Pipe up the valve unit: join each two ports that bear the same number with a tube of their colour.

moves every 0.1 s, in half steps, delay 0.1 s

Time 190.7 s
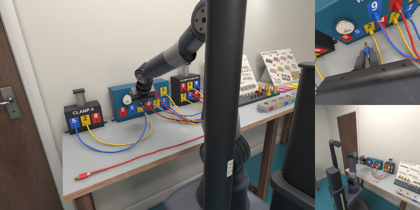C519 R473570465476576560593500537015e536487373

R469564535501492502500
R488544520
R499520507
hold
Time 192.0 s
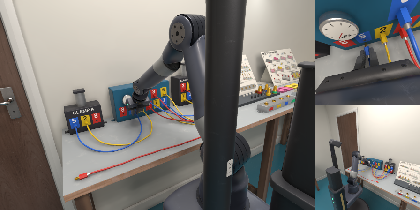C519 R464585477471577556589500546015e524492389

R494498510
R493498513
R494500517
R491500521
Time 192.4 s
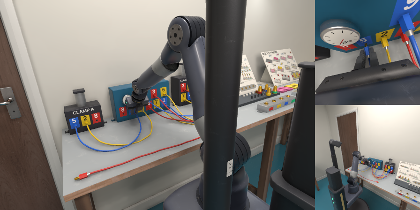C519 R463584480471577556589500546015e523493390

R488500527
R487500530
R484500534
R484498537
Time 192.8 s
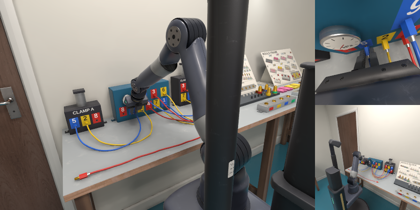C519 R462585481472579554589500546015e522494393

hold
R489498525
R497498511
R501498502
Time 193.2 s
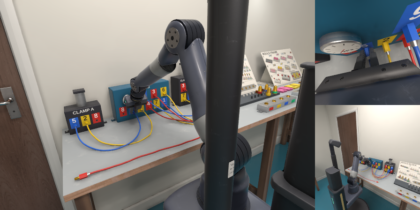C519 R462585482472579554589500546015e521494393

R506498494
R507498492
R507498492
hold
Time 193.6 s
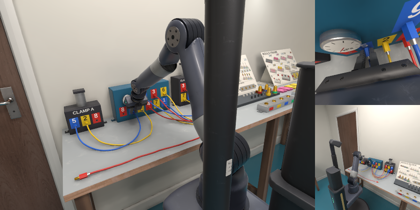C519 R462585482470577557589501546015e522493392

hold
R507498492499500498517
R506498494
hold
R502494499
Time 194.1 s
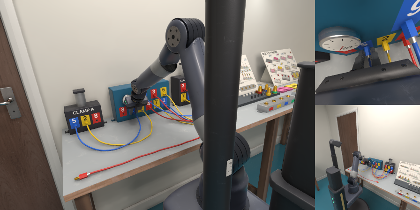C519 R462585482471577556589500546025e522493392

R504478491
R507456476500498500500
R503436448500490500500
R497426424500478500500
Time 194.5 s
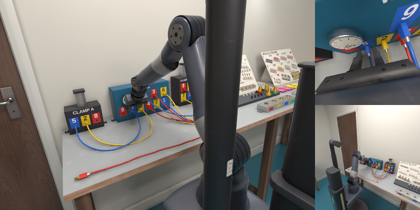C519 R463578478470577556588500547032e527490385

R487430407500468500500
R478446395500464500500
R474460387500458500500
R468468381500452500500
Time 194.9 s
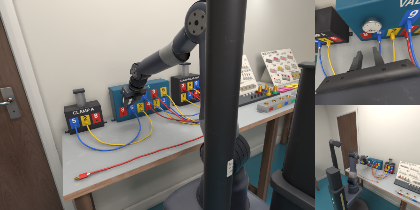C519 R459564457457577547574500567032e538486370

R465476380498448501500
R464482378498446501500
R464488378498444501500
R463492376498442501500
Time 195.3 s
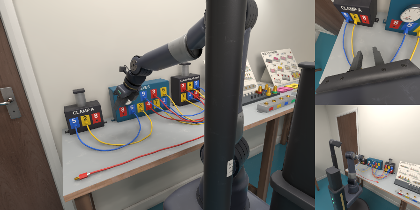C519 R452560433444577530547500588032e545486363

R462500375500442500500
R464508374500444500500
R464518378498446501500
R465526380498448501500
